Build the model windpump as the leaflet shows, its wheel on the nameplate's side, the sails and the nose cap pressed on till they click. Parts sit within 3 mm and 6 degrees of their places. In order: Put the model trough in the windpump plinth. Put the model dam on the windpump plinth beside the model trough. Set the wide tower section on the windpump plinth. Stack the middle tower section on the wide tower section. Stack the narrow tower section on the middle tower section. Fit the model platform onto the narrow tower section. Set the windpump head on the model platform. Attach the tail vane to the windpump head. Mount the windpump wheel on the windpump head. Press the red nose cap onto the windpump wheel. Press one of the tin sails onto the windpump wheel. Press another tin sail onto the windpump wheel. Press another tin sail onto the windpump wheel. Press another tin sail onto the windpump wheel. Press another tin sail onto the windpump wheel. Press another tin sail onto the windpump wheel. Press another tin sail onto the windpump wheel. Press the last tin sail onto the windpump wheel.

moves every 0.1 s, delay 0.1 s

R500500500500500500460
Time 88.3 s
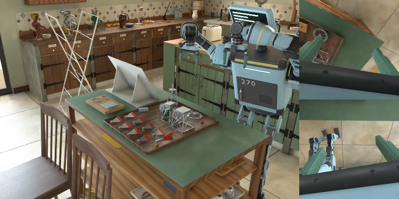C524 R564641717500600500421500561110e575603791 L619626651501600500579499439110e683590611

R488496495496502504460
R470489487490505510460
R453482483484507516460
R441476482480509521460
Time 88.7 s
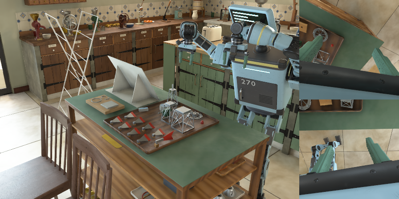C524 R555638713490599490424499565064e575604791 L619626651501600500579499439110e683590611

R434471485479509524500
R433467489479508526500
R434463493480507527500
R436459497481506528500
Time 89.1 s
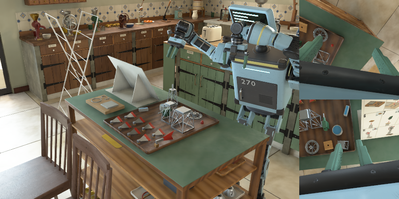C524 R524623707451579463435495576031e572613794 L619626651501600500579499439110e683590611

R438455501482506530500
R442451504483505532500
R448447506485504534500
R454443508486502536500
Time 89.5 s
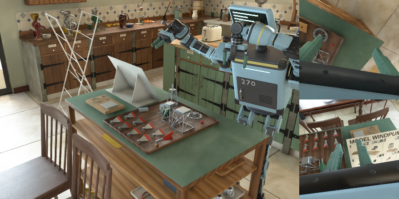C524 R500603709421538452444488582031e570622795 L619626651501600500579499439110e683590611

R462443507489501537500
R472444504491499537500
R483448498494496538500
R493453491498495538500
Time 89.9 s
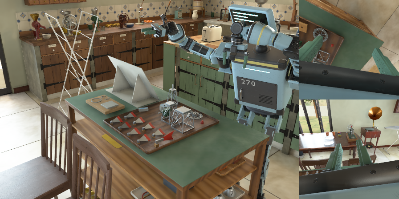C524 R487579711415486449454472584031e568627795 L619626651501600500579499439110e683590611

R504463481502493537500
R514473471506490536500
R521486461511488534500
R526499453515487532500
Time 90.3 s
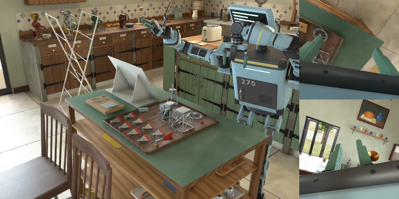C524 R492567700440452436465444575031e562633789 L619626651501600500579499439110e683590611

R528513448518487529500
R529525445521487526500
R528535445524487523500
R526544448525487520500
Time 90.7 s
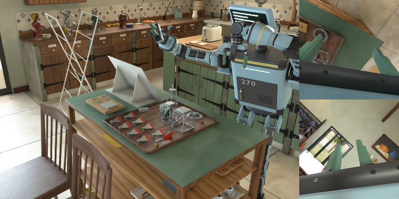C524 R504577677473458414482414548031e556638780 L619626651501600500579499439110e683590611

R522552453526488517500
R518558458527490515500
R514562465528492514500
R511566471529493512500
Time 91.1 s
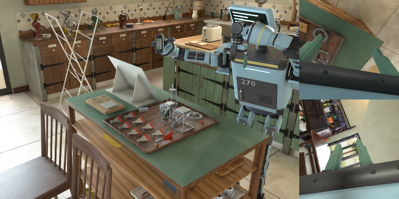C524 R512601659493491401500400509031e552640772 L619626651501600500579499439110e683590611

R508569477530493511500
R504571482531495510500
R500573489532497510500e494499483
R496573497533498510500e494498482
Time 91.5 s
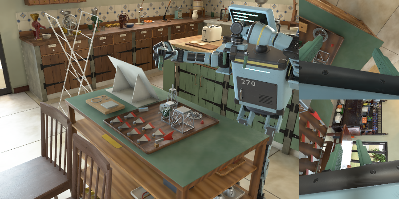C524 R513632651498536407516408465031e549640764 L619626651501600500579499439110e683590611

R492573504534499509500e495497483
R489573511534500509500e495499482
R485569518535502510500
R481567525536504511500
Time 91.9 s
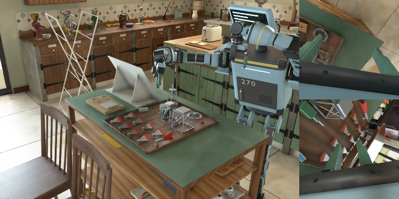C524 R509663655490576436527440425031e547640757 L619626651501600500579499439110e683590611

R477561530535505511500
R474556533534506512500
R474548531529506511500
R477538525522505510500
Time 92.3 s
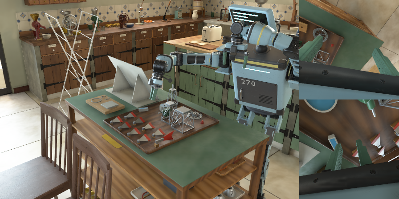C524 R498687667473594479526486404031e545642748 L619626651501600500579499439110e683590611

R484524516514503507500
R493510507
hold
hold
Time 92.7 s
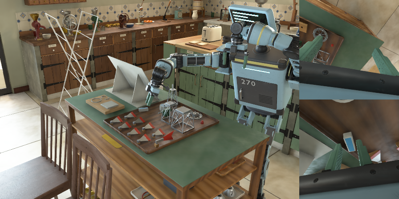C524 R494694672466594492523500403031e545644745 L619626651501600500579499439110e683590611

R500500499
R499504499
R497511500499499499500
R495517500
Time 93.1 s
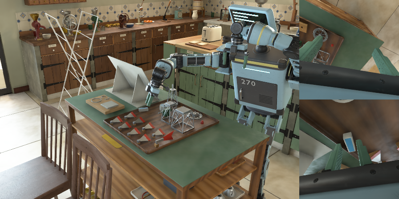C524 R493696672467594491524499403031e545644745 L619626651501600500579499439110e683590611

R493519499
R495515498
R498508499
hold
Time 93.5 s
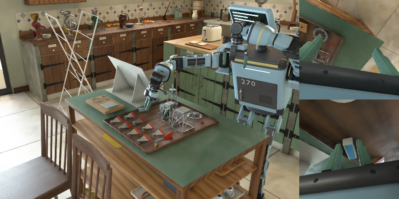C524 R491702671467594491524499403031e545647744 L619626651501600500579499439110e683590611

hold
R500499500500499500469
hold
R500500500500500500500
hold
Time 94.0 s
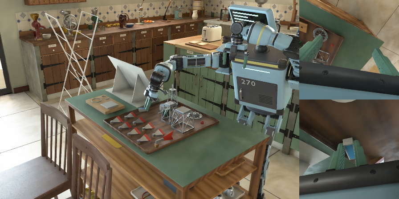C524 R491702671467594490525499403020e545646744 L619626651501600500579499439110e683590611

R500500500
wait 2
R500490500
R501478499e500489502
R505462497499498501500
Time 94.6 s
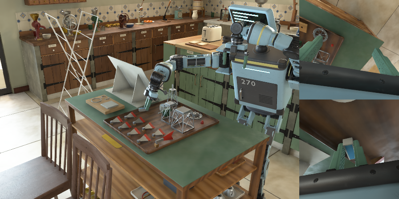C524 R491701671467594491525499403020e545646744 L619626651501600500579499439110e683590611

R512451493498495502500
R522446487497491504500
R531446482496489505500
R538449478495489505500
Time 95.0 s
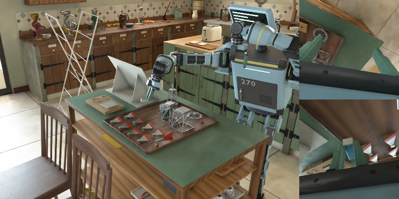C524 R498678667464592484534497406020e545638747 L619626651501600500579499439110e683590611

R542451475495489504500
R543453474496489504500e500484491
R544455473496489505500e500483487
R544455473496490505500e500481484
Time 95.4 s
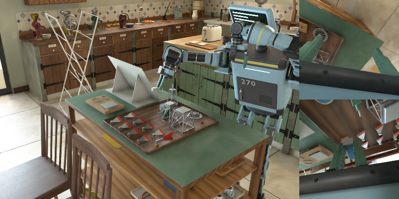C524 R516657657461588472549494413020e545632744 L619626651501600500579499439110e683590611

R545455474496491505500
R544453474495491505500
R543454474496491505500
R543453475496492505500
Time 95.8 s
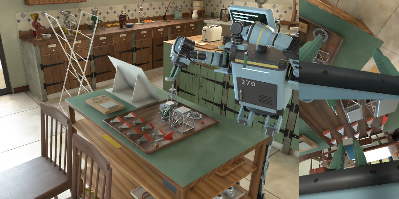C524 R535638646459582461561493421020e547623735 L619626651501600500579499439110e682590611

R541453477496492505500
R534460482496493505500
R525470487497495504500
R513484493
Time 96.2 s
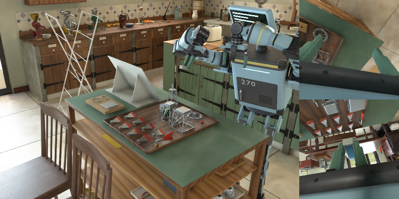C524 R552619637458577452570494429020e550615725 L619626651501600500579499439110e682590611

R504495497
hold
hold
hold
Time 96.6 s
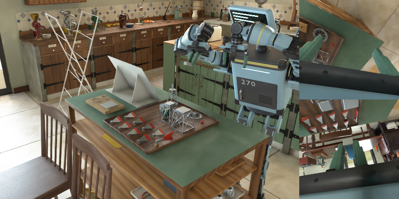C524 R554617636458576451571494430020e550614724 L619626651501600500579499439110e682590611

B497499504
B493496510
B487493517
B482490524
B476487531
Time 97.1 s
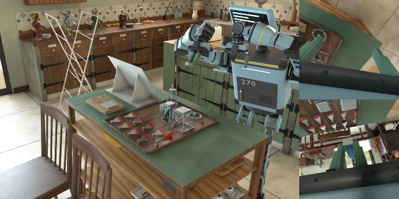C524 R557617635460576449573494432020e551614723 L622627652501600500581499442110e688590617

B471484537
B467481543
B463478550
B459475556
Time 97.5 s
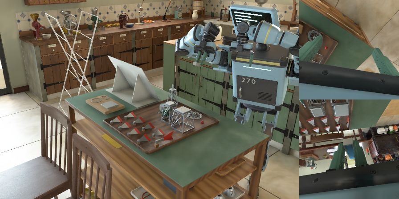C524 R567617635465576446580494440020e552614722 L630626659501600500587500450110e698590628

B455473561
B452471565
B449469570
B446467573
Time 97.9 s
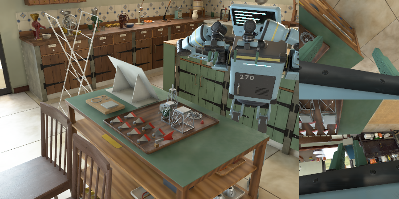C524 R587617637477576440590494458020e555614719 L644626673501600500595500469110e719590662

B444465577
R499500501499500500500 B442464580
B440462582
R499500500 B439462583
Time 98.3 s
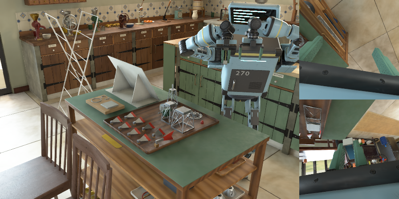C524 R609617645491576435598494480020e559614717 L656626693500600500600500492110e732590700

B438461585
B438461585
B438461585
B439462584
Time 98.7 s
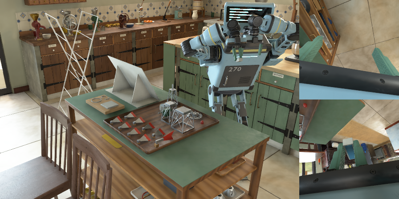C524 R630617659508576435600494505020e563614716 L663626717500600500599500517110e735590743

B440462583
B441463581
B443464578
B445466575
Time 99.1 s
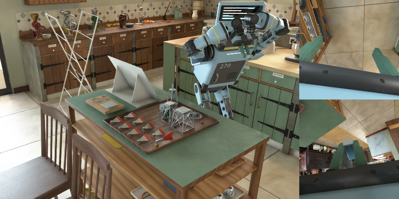C524 R647617677524576439595494529020e568614715 L664626742500600500591500541110e728590783

B447468572
B450470568
B454472563
B458475557
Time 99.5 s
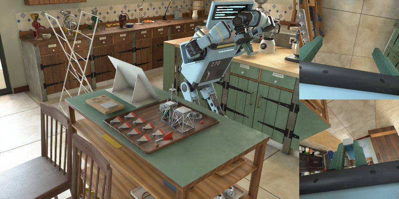C524 R657617695536576446587494549020e572614716 L660626762500600500581500559110e714590816

B461477552
B465480546
B470483540
B475486534
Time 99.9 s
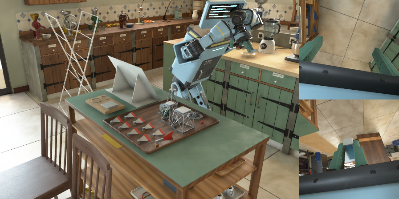C524 R661617709544576452579494561020e574614717 L654626776500600500571499571110e701590836

B480489527
B485492520
B490495513
hold
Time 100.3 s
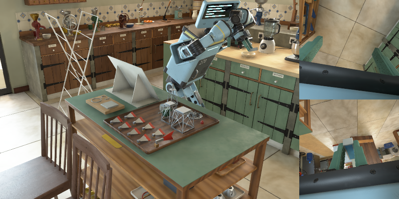C524 R663617716547576455574494567020e575614718 L651626782500600501565499576110e694590844

B496497499
B490494492
B481489485
B473484478
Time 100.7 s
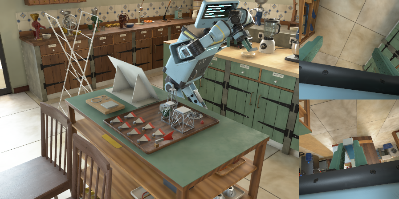C524 R659617716546576455575494566020e568614719 L648627782500600501566500575110e689590843

B465480471
B457477466
B451474461
B447471457
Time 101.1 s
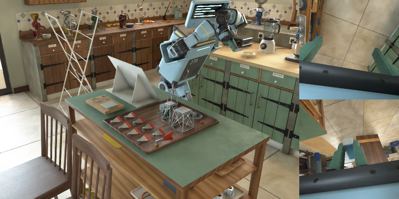C524 R633617715543576451579494560020e545614724 L627627781500600501572499570110e675590839

B444469454
B441468452
B439467451
B439467451
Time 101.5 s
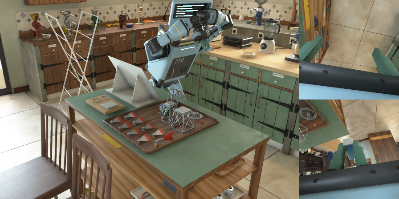C524 R580617718535576445588493548020e489614743 L585627785500600501582499558110e637590834

B441468452
B443469454
B447471457
B452474461
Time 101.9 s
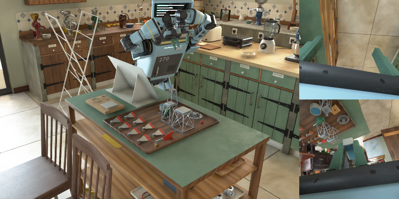C524 R533617729527576441594493535020e448614766 L547626794501600501589499546110e606590835

B458477465
B464480471
B472484477
B481489484
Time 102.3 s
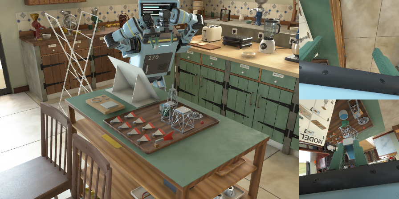C524 R504617739522576438596493526020e427614780 L524626803501600500593499538110e590590838

B489493491
R503501498
hold
hold
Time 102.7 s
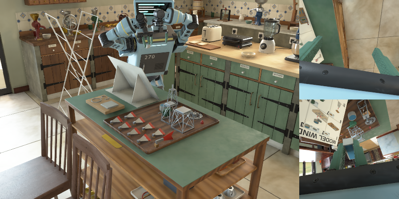C524 R494617743520576438597494523020e418614786 L516626806501600500594499535110e584590839

hold
hold
R485500493501497500500
R469501484502495499500
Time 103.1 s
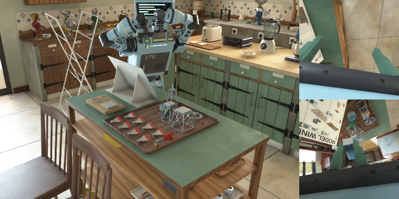C524 R494617743520576438597494524020e417615787 L516626806500600500594499535110e584590839

R456504476502493499500
R449507473502493500500
R447511472503493501500
R448515473503493501500
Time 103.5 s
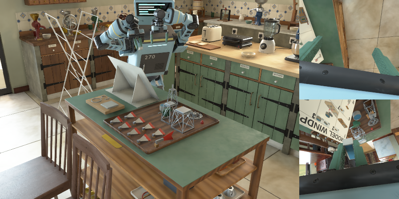C524 R475619732526578443594492533020e403622792 L516626806500600500594499535110e584590839

R450522474503492502500
R451528476504492503500
R453534479504492504500e483512511
R455538483504492504500e484512511
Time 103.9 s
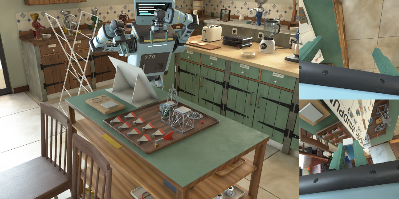C524 R453629721530582451590493543020e394628797 L516626806500600500594499535110e584590839

R458543487505493504500e486513510
R460548490505493505500
R463550493505493505500
R465552496506493505500
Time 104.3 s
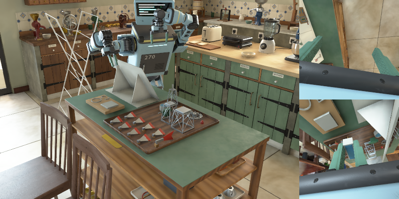C524 R436648716529587460585496553020e389635801 L516626806500600500594499535110e584590839

R468554499506494506500
R469555502505494506500
R473556504505494506500
R476554504505495505500
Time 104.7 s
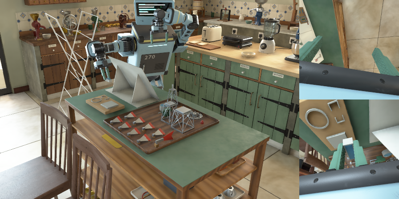C524 R422672715525592470580498560020e386640803 L516626806500600500594499535110e584590839

R484546503504497503500
R490535503502499502500
R496519502
hold
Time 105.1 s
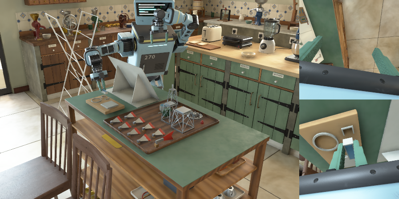C524 R416690717522594475577499563020e385644805 L516626806500600500594499535110e584590839

hold
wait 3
R501500499
hold
hold
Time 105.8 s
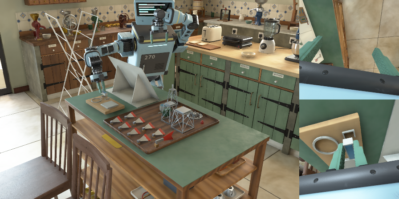C524 R416690716522594475577499563020e385644804 L516626806501600500594499535110e584590839

R500499500
hold
hold
R502505500
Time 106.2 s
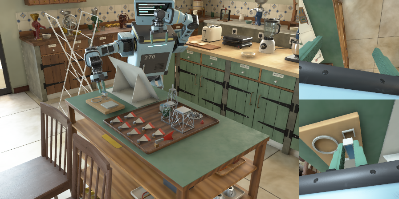C524 R416690716522594475577499563020e385644804 L516626806501600500594499535110e584590839

R503510499500499499500
R503512499
R502510500
R501509501499500500500e498498502
